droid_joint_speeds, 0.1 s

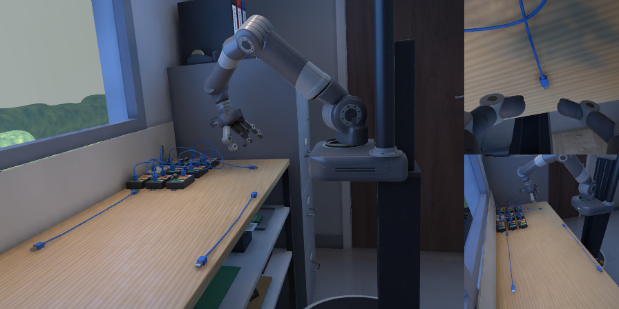R joints -23 42 -60 100 -126 -92 -92, 485 -177 94, -33 4 -94, -26 -96 5, 38, tips 0 -32 158, 30 125 157, 0 30 160, -30 125 157. Torso joints 708. Base. Camera -11 1330 378, 33 -92 -19, -94 -32 -9

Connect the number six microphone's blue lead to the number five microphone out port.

[-0.23, 0.16, -0.06, 0.46, -0.13, 0.66, -1.06, 0.75, 0.000, 0.000, 0.000, 0.000, 0.000, 0.000, 0.000, 0.000, 0.000, 0.000, 0.000, 0.000, 0.003, 0.000, 0.000, 0.00]
